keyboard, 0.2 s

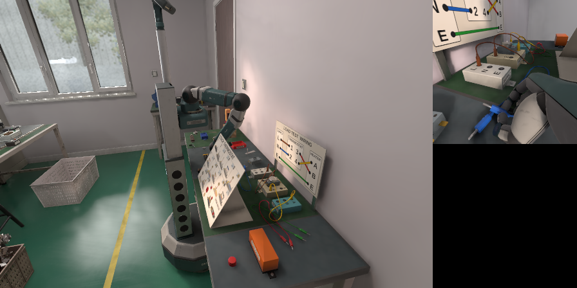R 147 691 1134, 66 73 18, 28 -1 -96, 0, tips 17 34 106, 19 55 108, 7 44 66. Base. Camera 1491, -2 40 92, 100 4 0

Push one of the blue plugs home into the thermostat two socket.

> d5 f1 w2 i3 e3 l7 x1 thumb 0 1 -1 middle 0 0 -1
